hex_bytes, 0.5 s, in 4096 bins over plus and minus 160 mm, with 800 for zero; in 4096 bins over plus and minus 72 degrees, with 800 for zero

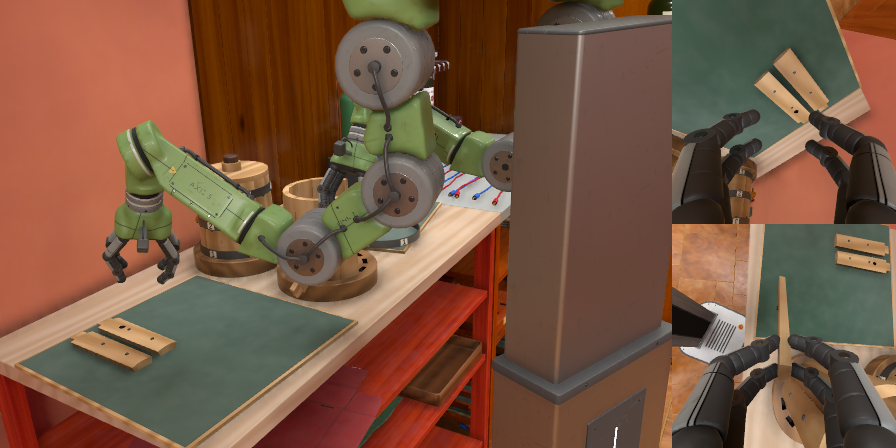R -17 430 1244, -34 89 -31, -85 -15 50, 5, tips 19 -10 145, 18 12 146, -18 11 146, -18 -11 146. L -370 458 1077, -24 93 29, -96 -18 -23, 52, tips 19 34 146, 18 -34 146, -18 -33 146, -18 34 146. Base. Camera 643, -2 34 94, 100 5 0

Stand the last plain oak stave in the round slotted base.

556615582815636598FFF7F77FA80C80080080080080080080080080083BA2BC1A85A99B4DF956800800800800800800800800800800800800800800800
